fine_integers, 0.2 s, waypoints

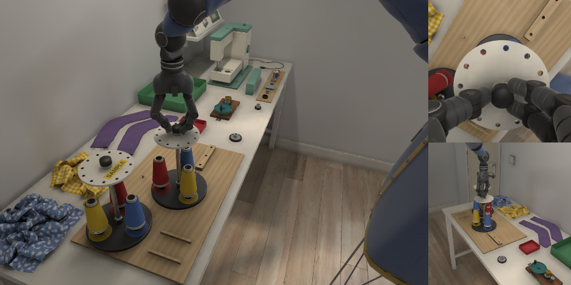R 738 131 1021, 0 0 -100, -68 -73 0, 17, tips 0 -20 176, 15 19 178, -15 20 178. Base. Camera 223 684 1503, 45 -67 -58, -81 -58 4
73846,13060,102122,29178,-11561,-27,1683,0,-1997,17597,1517,1909,17751,-1517,1962,17765,0,0,0

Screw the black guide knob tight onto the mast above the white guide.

73842,12972,102302,25658,-17984,43,223,0,-643,17062,1517,1081,17488,-1517,945,17410,-1,1,-3
